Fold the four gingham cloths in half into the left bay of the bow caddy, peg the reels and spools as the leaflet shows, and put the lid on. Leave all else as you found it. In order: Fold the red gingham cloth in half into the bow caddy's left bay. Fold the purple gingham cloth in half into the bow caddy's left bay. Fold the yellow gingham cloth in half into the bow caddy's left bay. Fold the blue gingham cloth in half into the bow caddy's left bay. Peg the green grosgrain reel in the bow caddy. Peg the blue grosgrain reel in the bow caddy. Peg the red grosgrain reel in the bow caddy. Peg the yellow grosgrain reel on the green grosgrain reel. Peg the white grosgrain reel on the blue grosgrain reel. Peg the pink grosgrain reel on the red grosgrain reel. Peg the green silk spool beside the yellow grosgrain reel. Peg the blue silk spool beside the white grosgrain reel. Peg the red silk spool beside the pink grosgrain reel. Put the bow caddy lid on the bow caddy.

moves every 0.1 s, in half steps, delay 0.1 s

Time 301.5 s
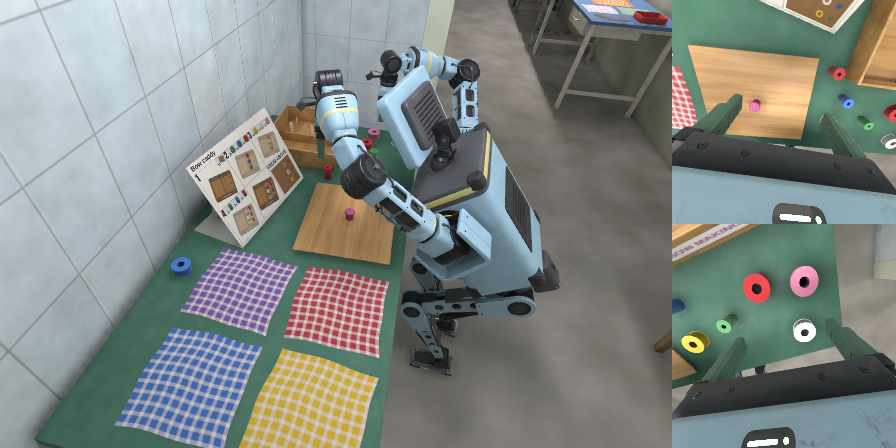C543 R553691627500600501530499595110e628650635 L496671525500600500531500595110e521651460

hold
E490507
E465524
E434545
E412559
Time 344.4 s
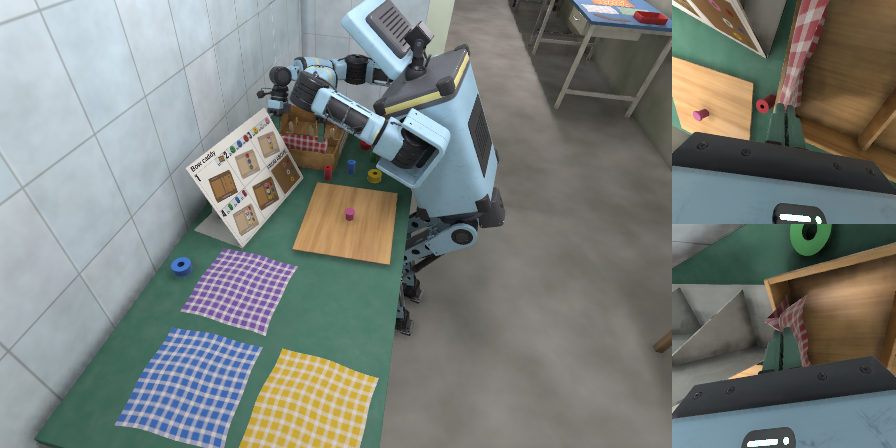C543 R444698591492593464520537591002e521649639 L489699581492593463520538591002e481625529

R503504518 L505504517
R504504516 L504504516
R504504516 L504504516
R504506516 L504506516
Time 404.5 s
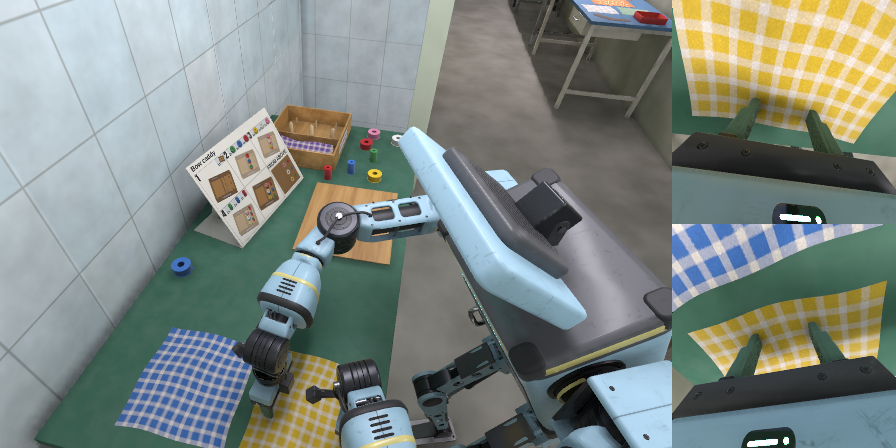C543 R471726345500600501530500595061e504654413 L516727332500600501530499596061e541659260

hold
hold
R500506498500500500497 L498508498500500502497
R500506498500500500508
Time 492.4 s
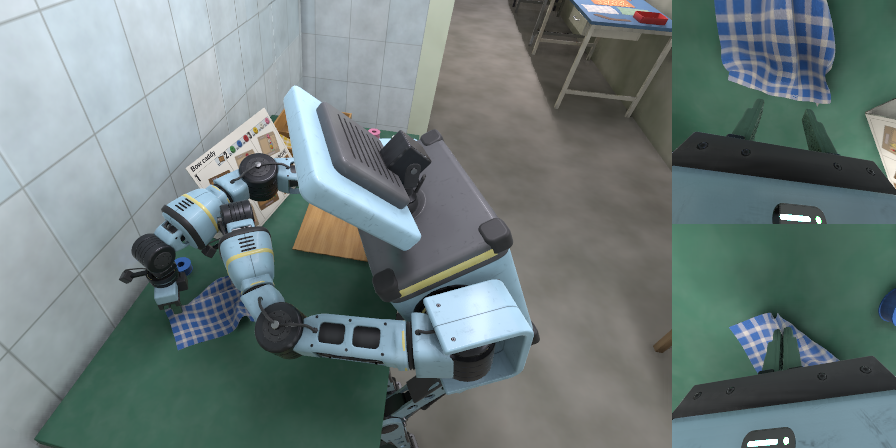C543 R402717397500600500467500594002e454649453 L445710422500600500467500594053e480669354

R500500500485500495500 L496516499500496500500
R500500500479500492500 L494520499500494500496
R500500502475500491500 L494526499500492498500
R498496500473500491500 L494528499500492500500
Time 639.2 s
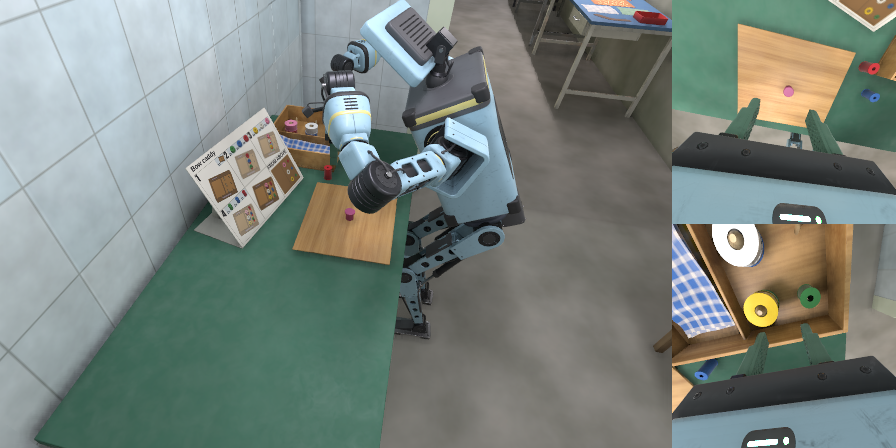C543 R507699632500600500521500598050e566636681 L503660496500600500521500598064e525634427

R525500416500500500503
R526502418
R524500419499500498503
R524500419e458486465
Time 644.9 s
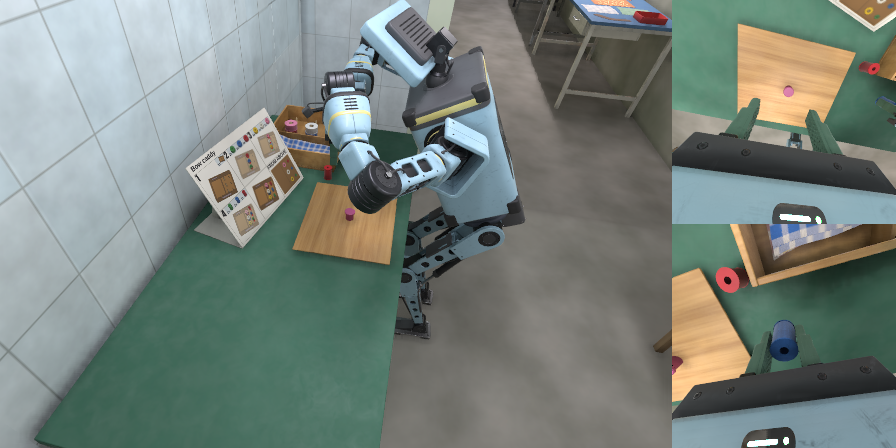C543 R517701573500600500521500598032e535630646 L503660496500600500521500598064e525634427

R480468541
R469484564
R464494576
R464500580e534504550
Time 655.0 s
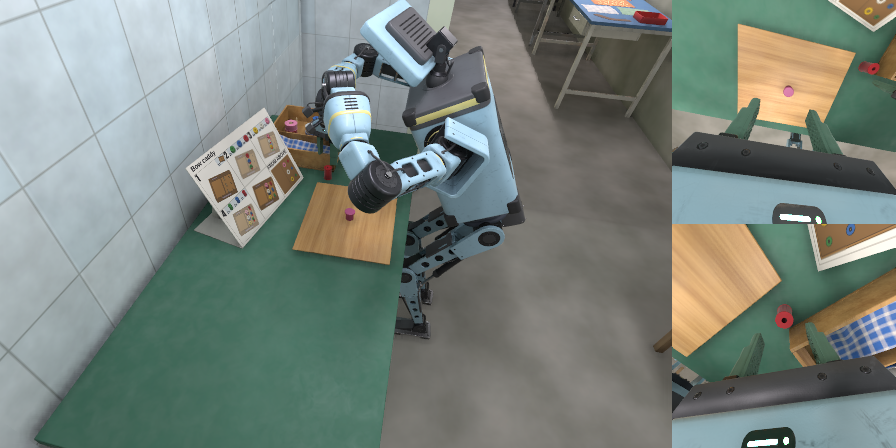C543 R495701561500600500415500553059e528638631 L503660496500600500521500598064e525634427

R500508500
R500518500
R500530500
R500536500
R500540500
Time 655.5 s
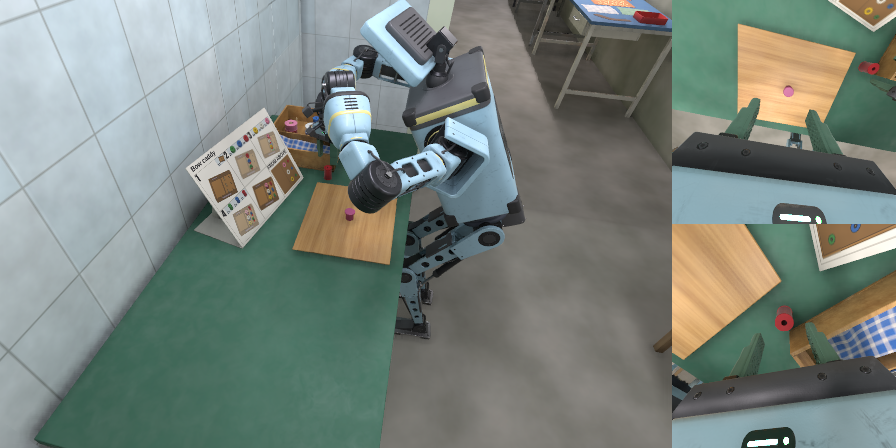C543 R495706561500600500415500553059e527641631 L503660496500600500521500598064e525634427

R502542499
R500538500e497512495
R500534500e498510496
R500528500
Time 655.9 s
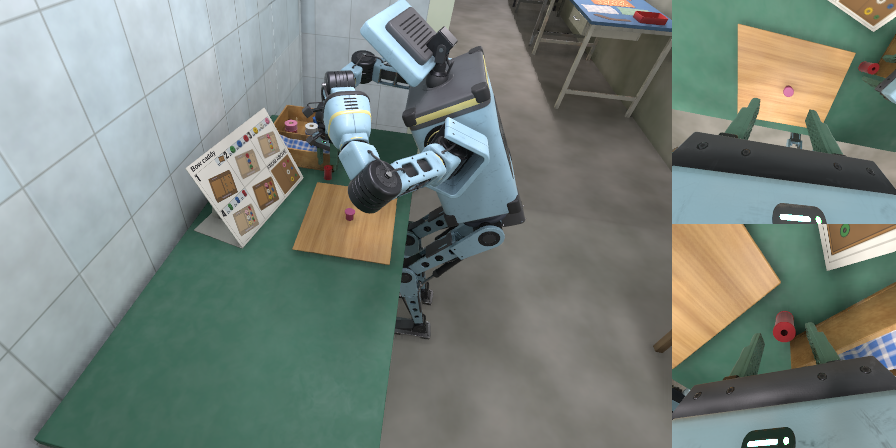C543 R495715561500600500415500553059e526645630 L503659496500600500521500598064e525634427

R503528501
R500524500
R500524500
R500518500
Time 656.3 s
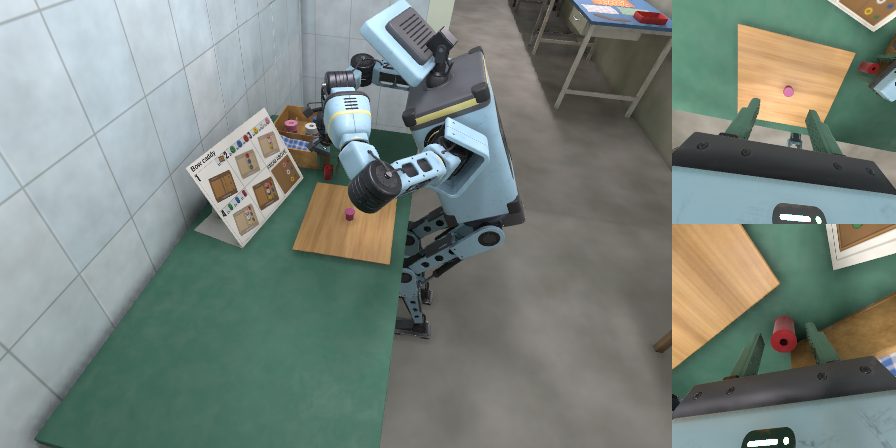C543 R495721561500600500415500553059e526648630 L503660496500600500521500598064e525634427

R500512500
R500506500
hold
hold
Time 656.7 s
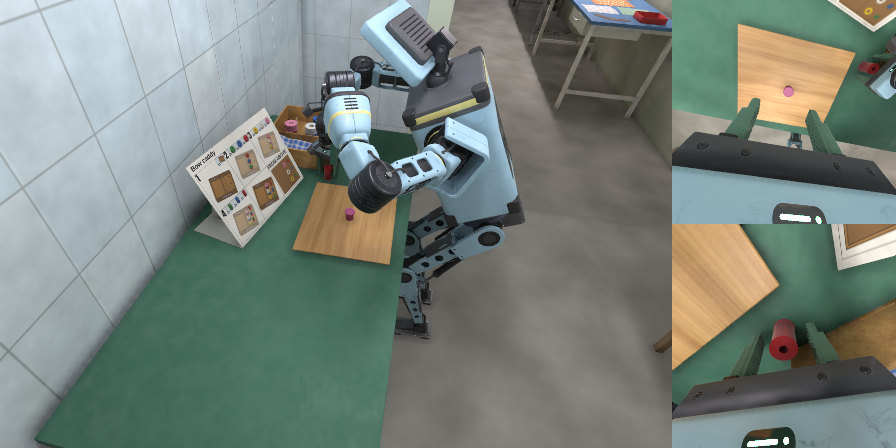C543 R495723561500600500415500553059e526649630 L503660496500600500521500598064e525634427

R500500500500500500495
hold
R500500500500500500495
hold
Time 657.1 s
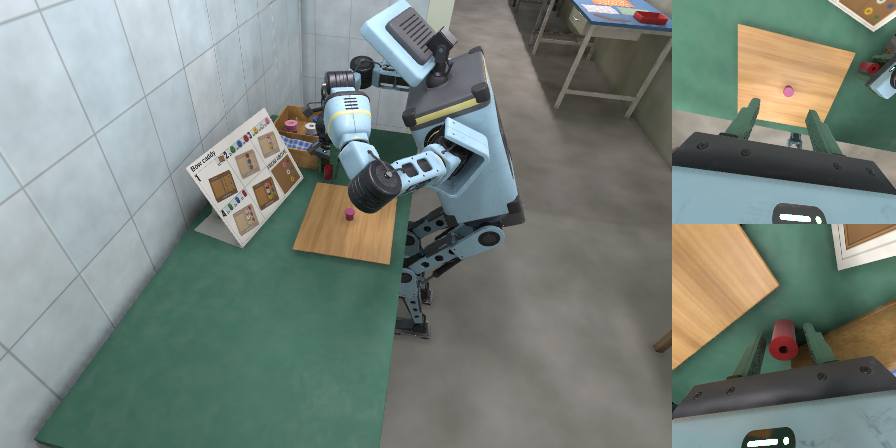C543 R495723561500600500415500553050e526649630 L503660496500600500521500598064e525634427

R500500500500500500495
hold
R500500500500500500495
hold
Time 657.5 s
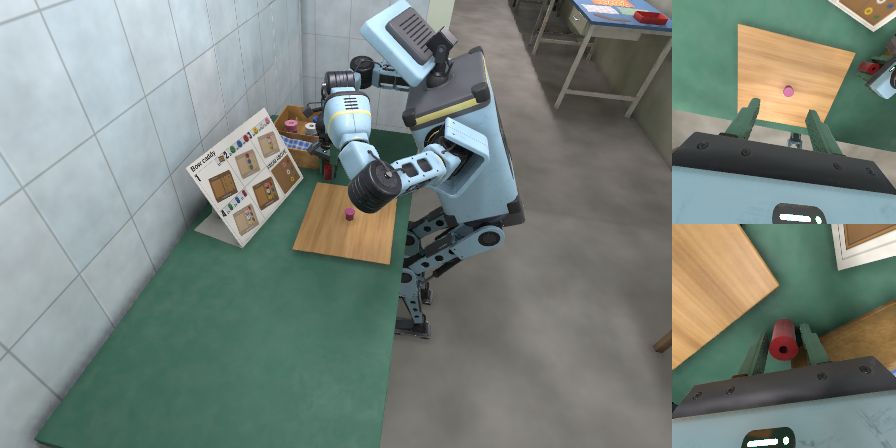C543 R495723561500600500415500553040e526649630 L503660496500600500521500598064e525634427

R500500500500500500495
hold
R500500500500500500495
hold
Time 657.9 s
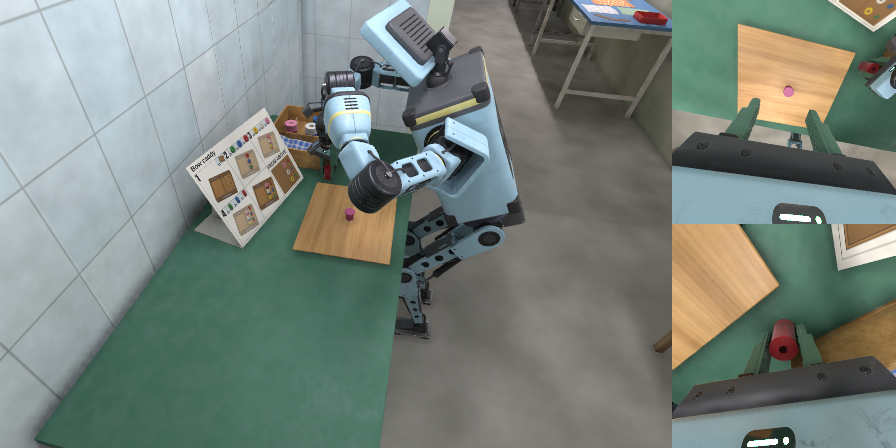C543 R495723561500600500415500553032e526649630 L503660496500600500521500598064e525634427

R500500500500500500495
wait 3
R500490500
R500478500
R500466500
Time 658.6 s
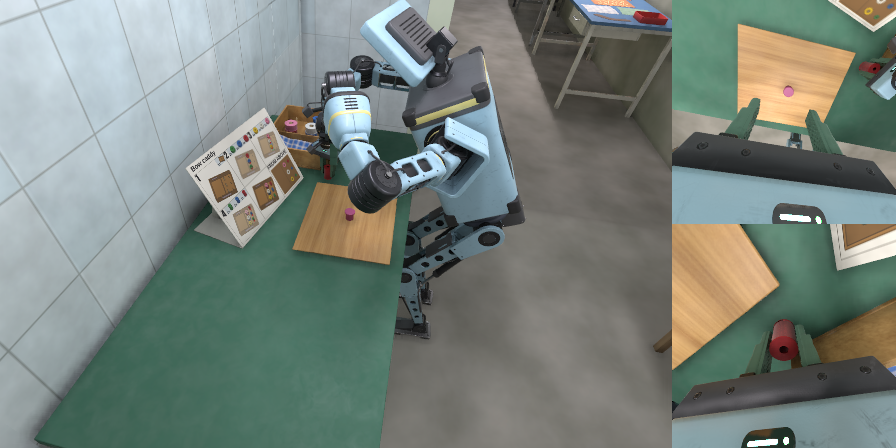C543 R495721561500600500415500553032e526648630 L503660496500600500521500598064e525634427

R500458500
R500450500
R500446500e504468504
R498446501e504462498
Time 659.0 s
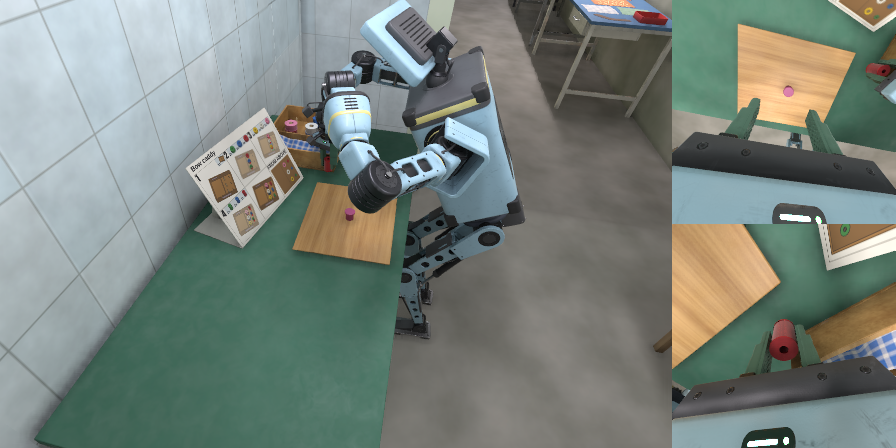C543 R495710561500600500415500553032e527642631 L503660496500600500521500598064e525634427

R500446500e504468500
R498446501e504476504
R496450509500502500500e506478508
R489460528500510500500e511480521
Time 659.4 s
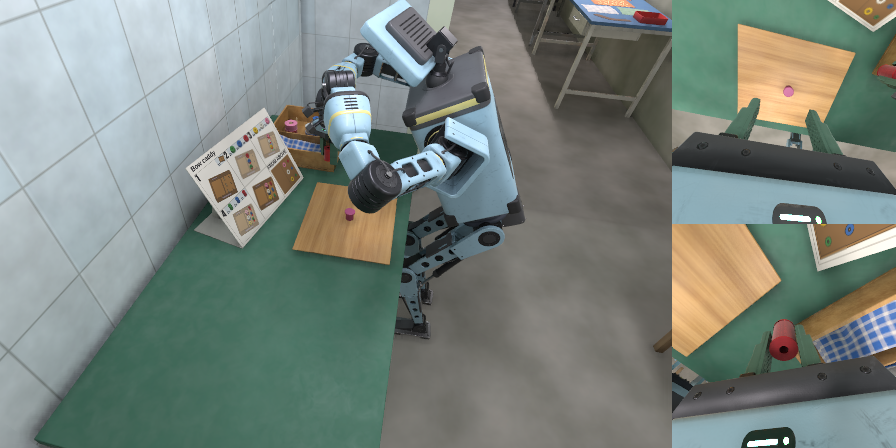C543 R495698562500600500416500553032e528636632 L503660496500600500521500598064e525634427

R481472547500518500500e513484531
R475488566500524500500e517492543
R468496576500528500500
R468502580500528500500
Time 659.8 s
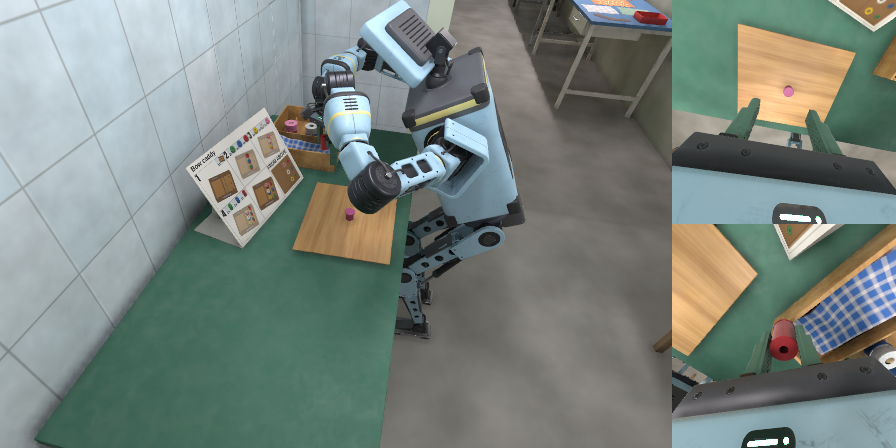C543 R489694576499600500426500567032e532634641 L503659496500600500521500598064e524635427

R468506580502528499500
R468504580502530499500
R468504580500528500500e517500534
R468504580500528500500
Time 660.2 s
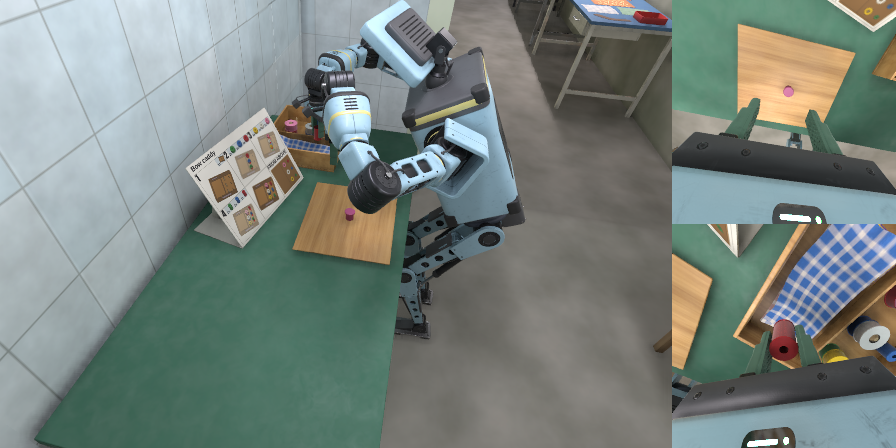C543 R483695593500600500442500582032e536636650 L503660496500600500521500598064e525634427

R468502580500528500500
R468504580502528499500
R468502580501530502500
R468504580501530502500
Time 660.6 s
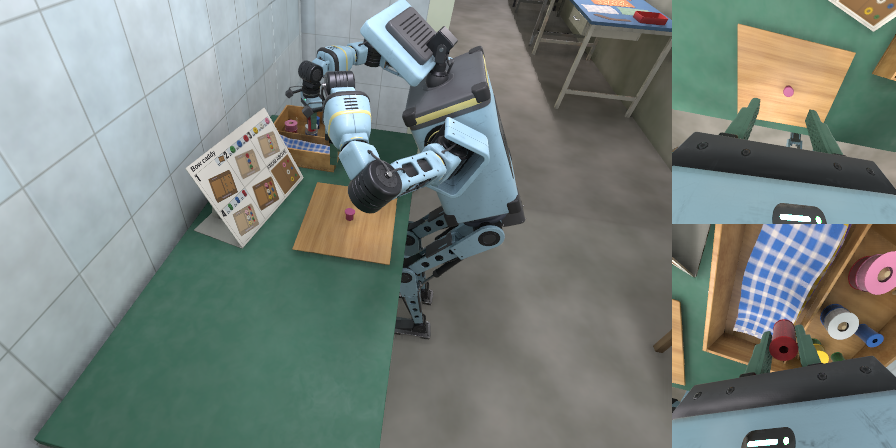C543 R476696611500600500462500592032e539637656 L503660496500600500521500598064e525634427

R467504581500528500500e507504514
R468502580500528500500e504502509
R468502580501528502500e502504508
R468504580503528501500e501508502
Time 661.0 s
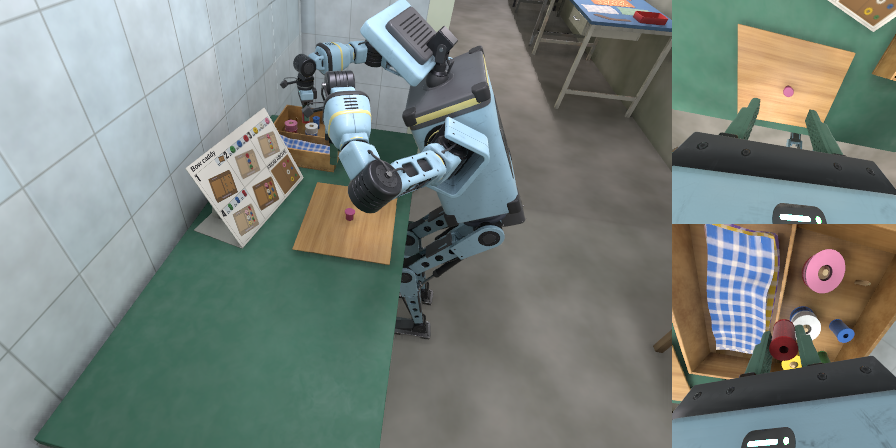C543 R469697629500600500483500598032e540639658 L503660496500600500521500598064e525634427

R468502580502528499500e495506494
R468502580500530500500
R468502579501528502500
R468504576503526501500
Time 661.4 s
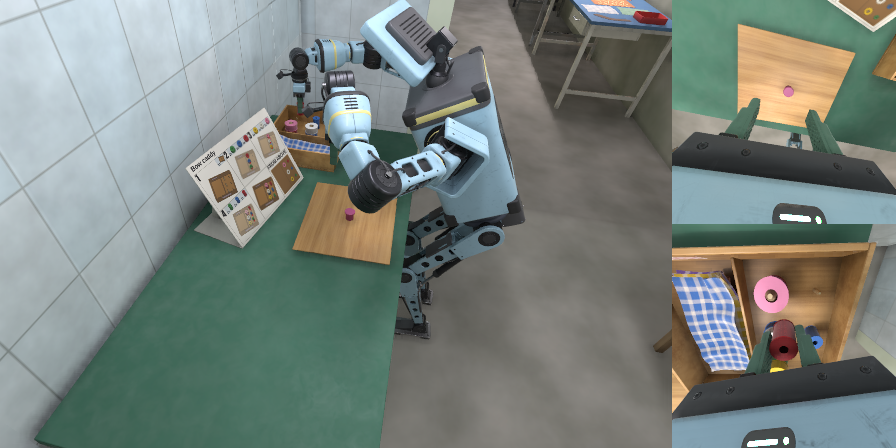C543 R462697647500600500505500600032e539641656 L503660496500600500521500598064e525634427

R471502568503524501500
R478502555500520500500
R482502540500514500500
R490502521503508501500
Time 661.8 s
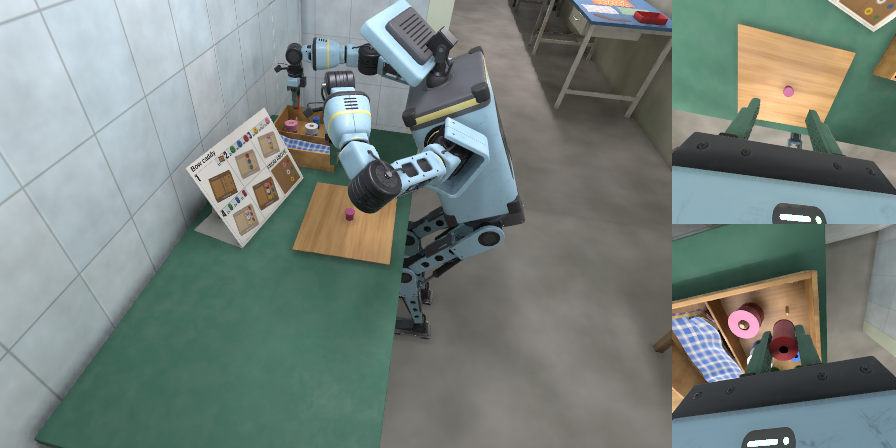C543 R457698659500600499520501598032e533645648 L503660496500600500521500598064e525634427

hold
hold
R500498500
hold
R499502498
